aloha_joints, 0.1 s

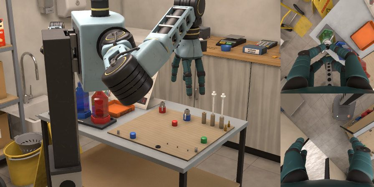R joints 107 104 -70 142 -62 115 134, 240 -339 485, 0 0 -100, 0 100 0, 112, tips 19 -66 131, 19 66 131, -19 66 131, -19 -66 131. L joints -53 32 93 74 52 -97 94, -66 727 265, 1 10 -100, 99 -13 0, 6, tips 18 12 132, 19 -10 131, -19 -6 130, -19 6 130. Torso joints 859. Base. Camera -156 -1362 839, 23 92 -33, 97 -25 -1
[-0.921, 0.561, 1.626, 1.291, 0.908, -1.685, 1.633, 0.06, 0.018, 0.012, 0.132, 0.019, -0.010, 0.131, -0.019, -0.006, 0.130, -0.019, 0.006, 0.130, 1.876, 1.814, -1.227, 2.482, -1.080, 2.007, 2.337, 1.00, 0.019, -0.066, 0.131, 0.019, 0.066, 0.131, -0.019, 0.066, 0.131, -0.019, -0.066, 0.131, 0.859, 0.000, 0.000, 0.000]

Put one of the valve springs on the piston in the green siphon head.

[-0.920, 0.561, 1.625, 1.291, 0.907, -1.684, 1.634, 0.00, 0.018, 0.006, 0.129, 0.019, 0.000, 0.127, -0.019, 0.001, 0.127, -0.019, 0.000, 0.127, 1.876, 1.814, -1.227, 2.482, -1.080, 2.007, 2.337, 1.00, 0.019, -0.066, 0.131, 0.019, 0.066, 0.131, -0.019, 0.066, 0.131, -0.019, -0.066, 0.131, 0.859, 0.000, 0.000, 0.000]
